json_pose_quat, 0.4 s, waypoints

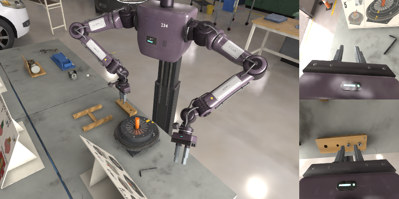R 177 -204 68, 0 0 -100, -40 -92 0, 26. L 532 333 160, 73 17 -67, -22 -86 -46, 34. Base. Camera 1138 446 951, -72 -34 -61, -46 89 5
{"right": {"position": [0.177, -0.204, 0.068], "rotation": [0.000, 0.979, -0.203, -0.001], "gripper": 0.026}, "left": {"position": [0.532, 0.333, 0.160], "rotation": [0.176, -0.891, 0.196, -0.369], "gripper": 0.034}, "base": [0.000, 0.000, 0.000]}

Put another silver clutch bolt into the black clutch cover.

{"right": {"position": [0.179, -0.203, 0.038], "rotation": [-0.001, 0.979, -0.202, -0.001]}, "left": {"position": [0.532, 0.334, 0.159]}}
